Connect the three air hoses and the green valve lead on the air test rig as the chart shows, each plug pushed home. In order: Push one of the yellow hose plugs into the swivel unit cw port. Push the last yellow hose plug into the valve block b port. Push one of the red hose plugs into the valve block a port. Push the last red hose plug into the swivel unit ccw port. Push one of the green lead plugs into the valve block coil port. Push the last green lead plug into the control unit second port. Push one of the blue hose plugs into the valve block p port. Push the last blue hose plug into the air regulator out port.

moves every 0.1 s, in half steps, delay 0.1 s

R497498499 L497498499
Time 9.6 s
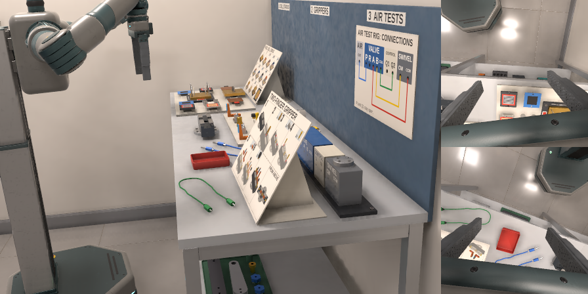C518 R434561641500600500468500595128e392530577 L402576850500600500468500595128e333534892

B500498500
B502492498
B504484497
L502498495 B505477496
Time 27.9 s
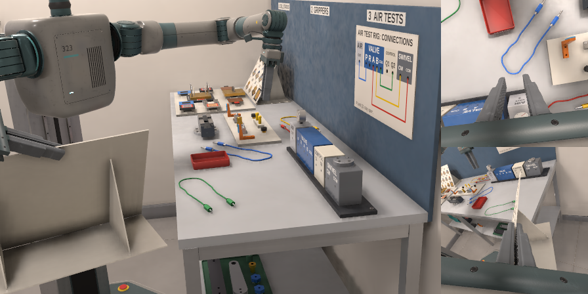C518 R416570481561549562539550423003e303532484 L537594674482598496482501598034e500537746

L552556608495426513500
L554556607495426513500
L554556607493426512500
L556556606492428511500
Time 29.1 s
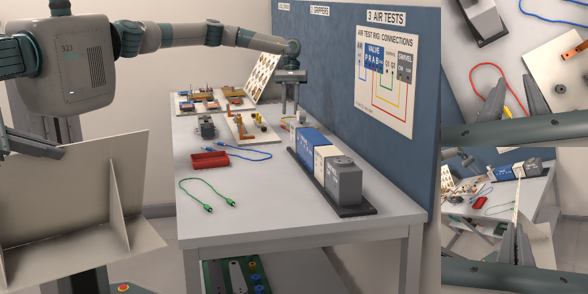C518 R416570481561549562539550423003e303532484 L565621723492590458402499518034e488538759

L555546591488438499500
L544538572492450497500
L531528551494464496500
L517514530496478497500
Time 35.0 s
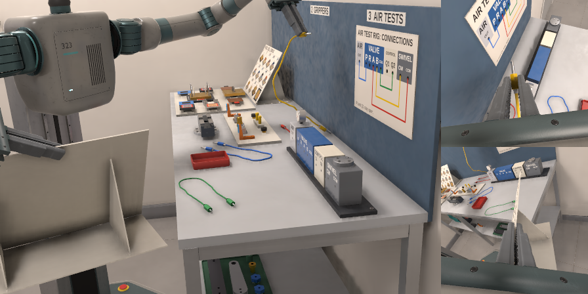C518 R416570481561549562539550423003e303530484 L571538684538579452421500439015e485527761

L470488368497458499500
L466508370498458501500
L467522372500460500500
L465532372501460502500
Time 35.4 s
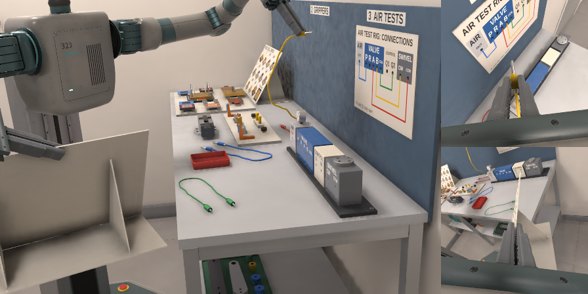C518 R416570481561549562539550423003e303530484 L566537662549578462438500422015e494527753

L465538372502462504500
L463540373500462504500
L464542375500462504500e576502363
L464542375502462504500e571500357
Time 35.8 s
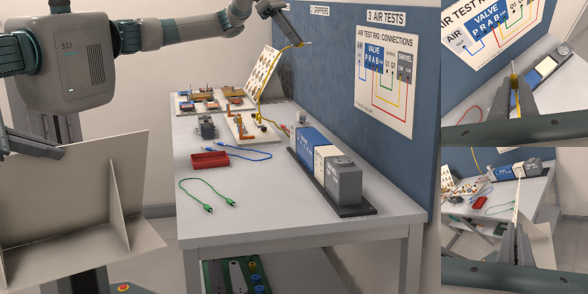C518 R416570481561549562539550423003e303530484 L561543641554580474457500410015e507528736

L465544377502462504500
L466552379502464504500
Re505500497 L470564381500466504500e541494354
L475574388500470504500e529482371
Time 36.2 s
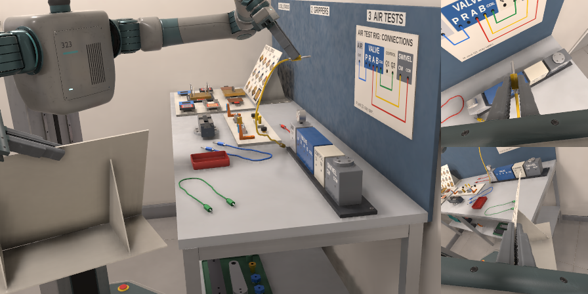C518 R416571481561549562539550423003e303529484 L556551620557581486477500403015e518528712

L481582396500474504500e520484375
L484592403500478504500
L490602409500480504500
L495610416500484504500
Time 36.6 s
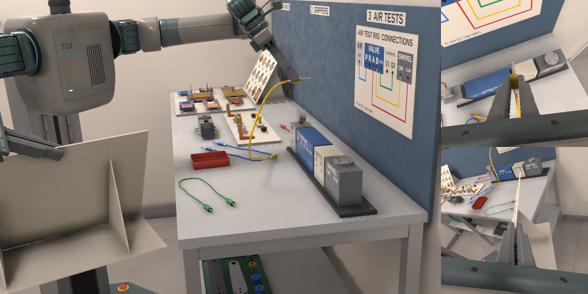C518 R416571481561549562539550423003e303530484 L553568600556583496493500400015e522528686

L498618423500486504500
L500620427498488505500
L501620428497490504500
L500620427497490504500
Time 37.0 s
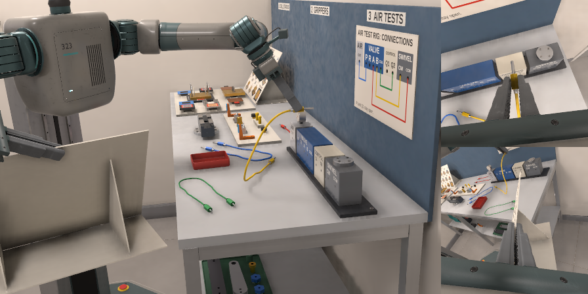C518 R416571481561549562539550423003e303530484 L553585589553585501500501400015e522536675

L502620426499490503500
L503620428500490504500
L503618432500490504500e473558416
L506614444497492504500e473552426
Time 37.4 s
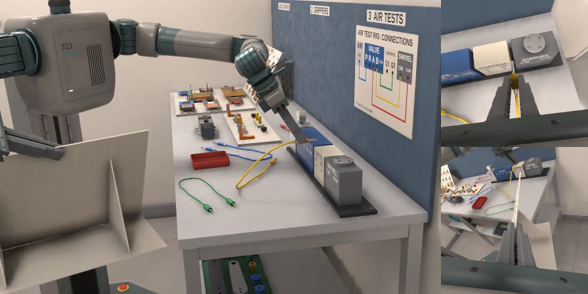C518 R416571481561549562539550423003e302530484 L553605576551586504507501400015e520547661

L508606456496494502500e474550441
L510586475e480544463
L510564489498498501500
L509536500
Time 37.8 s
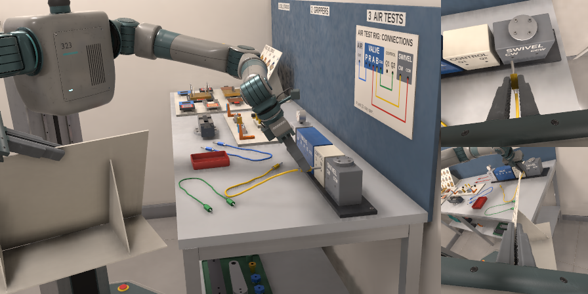C518 R416571481561549562539550423003e302530484 L555622569550587506511500401015e516555651

hold
hold
hold
hold
hold
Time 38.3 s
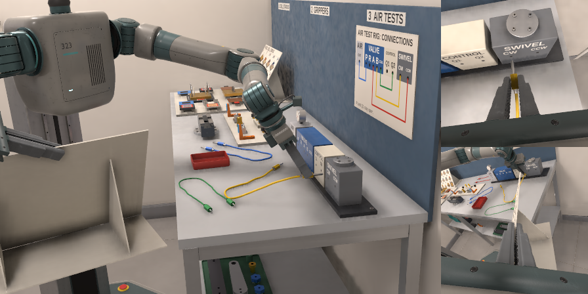C518 R416571481561549562539550423003e302530484 L555626569549587505511500401015e515557650

hold
L500498504
L501498506
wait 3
L504508505
L512518506500498500500
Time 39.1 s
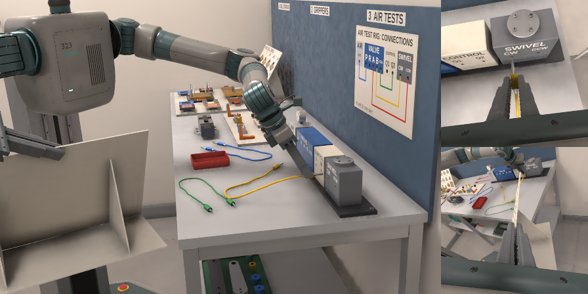C518 R416571481561549562539550423003e302530484 L556626569549587505511500401015e515557650

L518524505
L522520505
L522512505
L522504505
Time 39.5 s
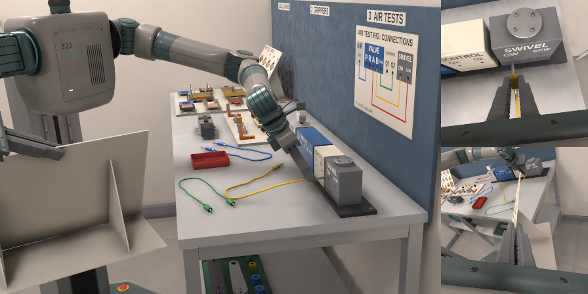C518 R416571481561549562539550423003e302530484 L558629569549587506512500401015e514559649

L523500507497500499500
L530498508
L537500509
L535500508
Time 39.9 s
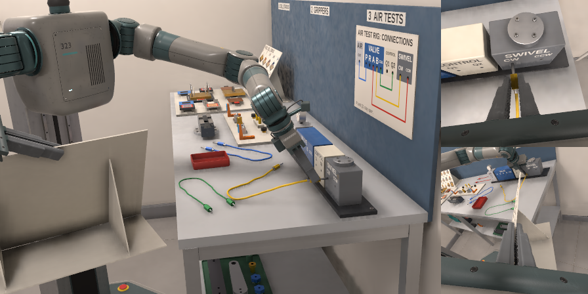C518 R416570481561549562539550423003e302530484 L562630570549587506512500401015e514559650

L535500508
L535498508
L532500507
L525500506500500496500
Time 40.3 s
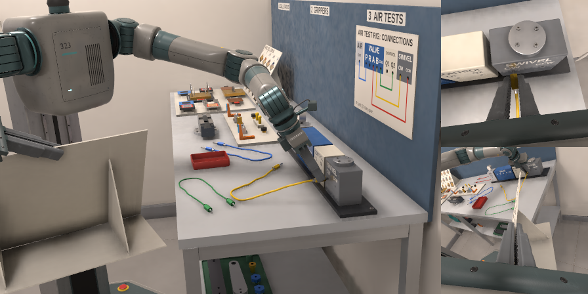C518 R415570481561549562539550423003e303530484 L565630570548588505512500401015e514558649

L513500505
L504500505
L497500504
L495500503
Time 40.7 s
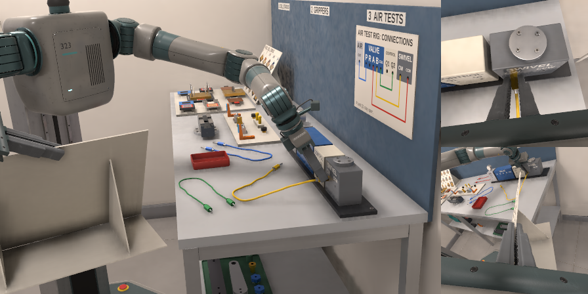C518 R416571481561549562539550423003e303530484 L567630570548587506512500401015e514558649

hold
hold
hold
L495500503500500500519
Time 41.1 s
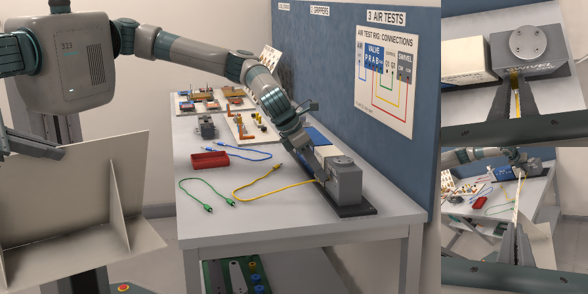C518 R416571481561549562539550423003e303530484 L567630570549587505512500401015e514558649

hold
hold
L497496504
hold
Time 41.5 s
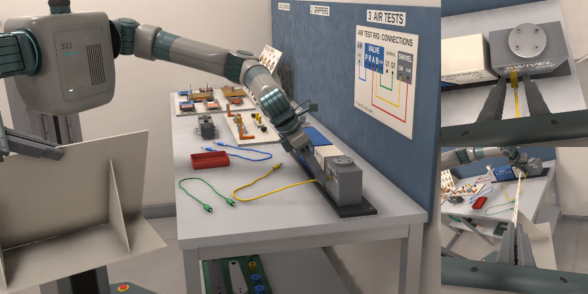C518 R416571481561549562539550423003e302530484 L566630570549587506512500401034e514559649

L497486504
L493470503
L485444505500496500500
L481420511500492500500
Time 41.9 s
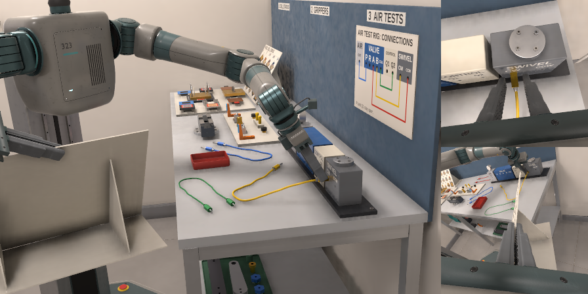C518 R416571481561549562539550423003e302530484 L566627570549587506512500401034e515558649

L478402524500484500500
L481392543500474500500
L479406572500464500500
L478428602500458500500
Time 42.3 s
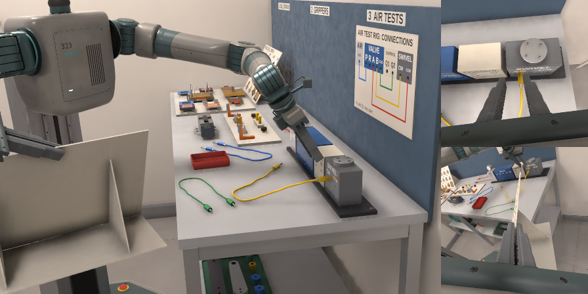C518 R416571481561549562539550423003e302530484 L562612574549587510521499402034e517551652

L475462623500456500500e518482565
L475490632503456501500e517480572
L476526625503454501500e512490561
L475560610503454501500e506500546
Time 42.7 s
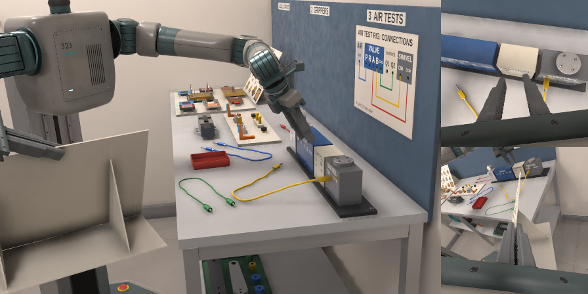C518 R416570481561549562539550423003e303530484 L558606593545587521544499410034e520547662

L478588593501454502500e500526531
L479604581501456502500e494544520
L477600577501458502500
L476584580500462500500
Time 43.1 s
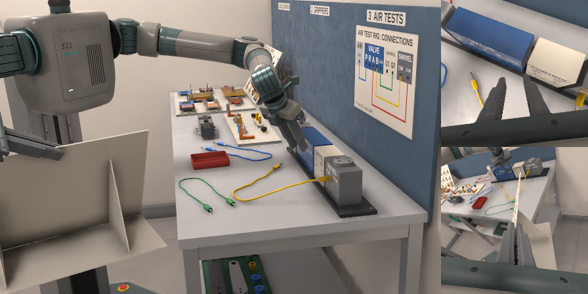C518 R416571480561549562539550423003e303530484 L555620607538587532565500424034e521550670

L478558575500470500500
L481538562500478500500
L486520540
L493510521500494500500
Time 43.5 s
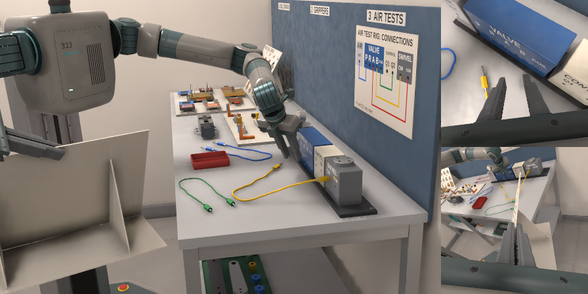C518 R416570481561549562539550423003e303530484 L551630619532587539577500437034e519557677

hold
hold
L500498504
hold
hold
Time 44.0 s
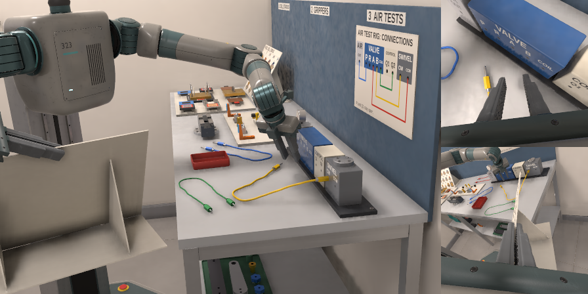C518 R416571480561549562539550423003e303530484 L551631620532587539578500438034e519557677

L489502514500498500500
L479506526500496500500
L464512544500492500500
L453516558500490500500
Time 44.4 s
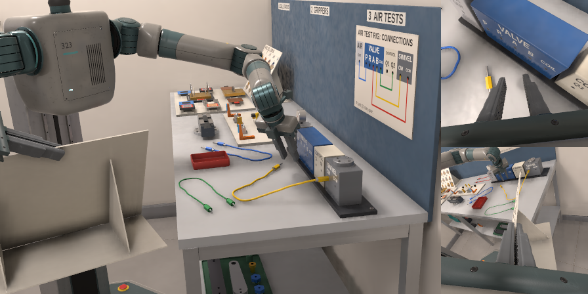C518 R416571481561549562539550423003e303530484 L550631621531586539579500438034e519557679

L449524565501490502500
L452532561501490502500
L464538544
L478542528
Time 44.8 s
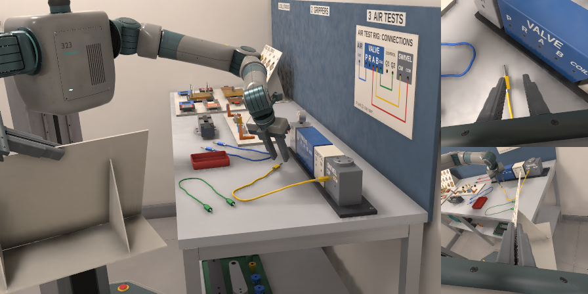C518 R416570481561549562539550423003e303530484 L542635630529587541582500442034e518560687

L491540513
L496534506
L499522503
hold
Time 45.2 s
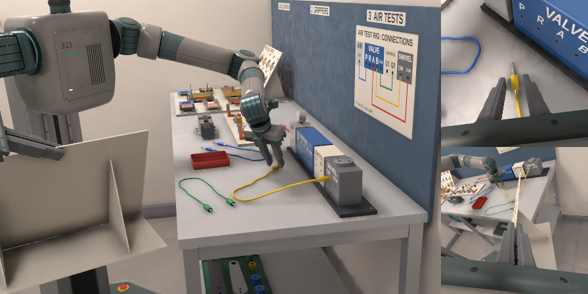C518 R416571480561549562539550423003e303530484 L540641634528586542583500444034e517564689

hold
hold
hold
L499498503500500500466
hold
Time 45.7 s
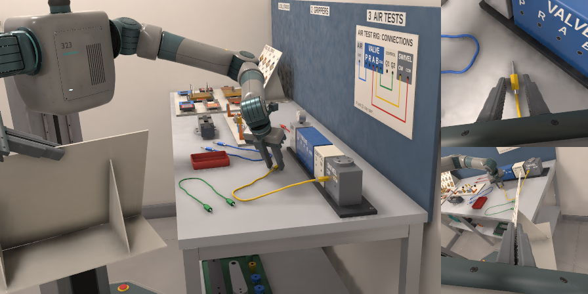C518 R416571481561549562539550423003e303530484 L540643634528586542583500444034e517564688

hold
hold
L499490503
L499474503
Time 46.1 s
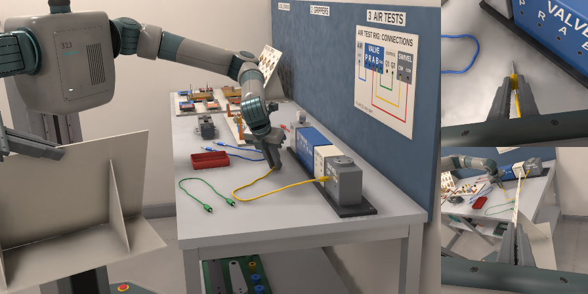C518 R416571481561549562539550423003e303530484 L540643634528586542583501444015e517564688

L502452499498508501500
L505432496498518501500e512458507
L506420490500530500500
L508414489500538500500
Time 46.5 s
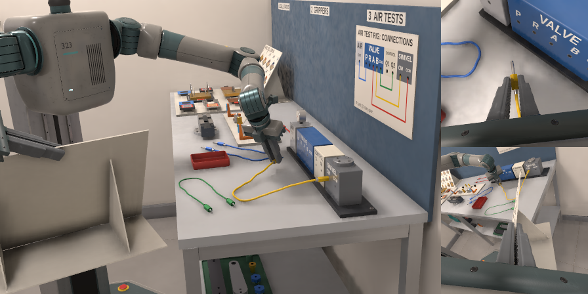C518 R416571481561549562539550423003e303530484 L540635633530587540579500439015e518561690

L511422486500542500500
L512434483500544500500
L515450481500546500500
L516464479499546498500
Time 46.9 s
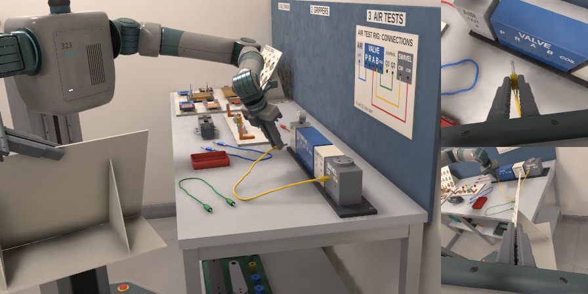C518 R416570481561549562539550423003e303530484 L542623630539587531562500422015e519553693

L518476478499546498500
L519484480500546500500
L519492480498546501500
L519500480498546501500
